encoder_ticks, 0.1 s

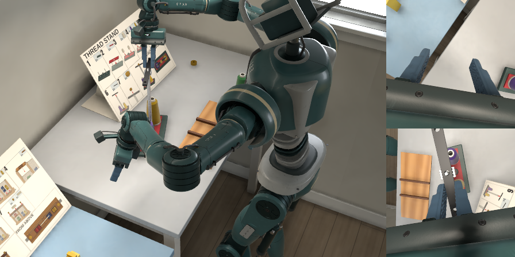R joints 95 2 -77 59 -75 95 -59, 499 71 323, -17 29 -94, 88 48 -1, 15. L joints 11 105 -22 128 -105 65 71, 367 426 203, 30 17 -94, 51 -86 0, 67. Torso joints 478. Base. Camera -412 1210 1404, 39 -61 -69, -84 -55 1
3129,2075,1176,2718,1195,3126,1381,15,2172,3237,1795,3506,854,2785,2858,67,478,0,0,2048

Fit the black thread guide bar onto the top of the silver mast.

3129,2072,1175,2713,1195,3127,1379,0,2172,3237,1796,3506,854,2785,2857,67,478,0,0,2048
